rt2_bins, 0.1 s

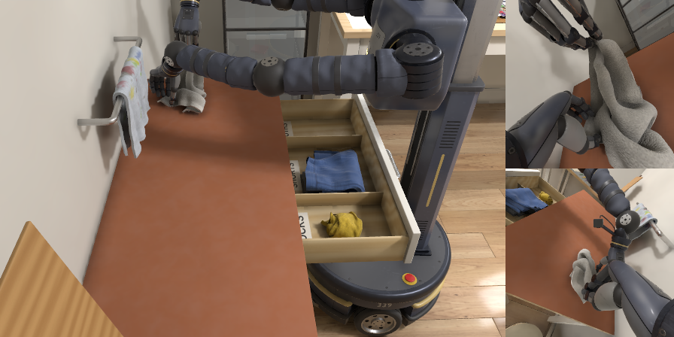R 639 -215 861, 0 0 -100, 2 100 0, 0, tips 14 43 124, 22 47 125, 4 53 127, -13 47 122, -27 49 109. L 710 -91 768, 12 2 -99, -47 88 -4, 35, tips 14 -21 124, 21 -71 126, 4 -72 125, -12 -71 122, -27 -73 109. Base. Camera 406 1213 1550, 2 -77 -63, -100 -3 0

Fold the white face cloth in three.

0 128 128 128 128 128 128 255 128 128 128 128 128 128 128 128 128 128 128 128 128 128 128 128 128 128 128 128 128 185 128 127 128 128 130 128 128 130 128 128 130 128 128 130 128 128 128 128
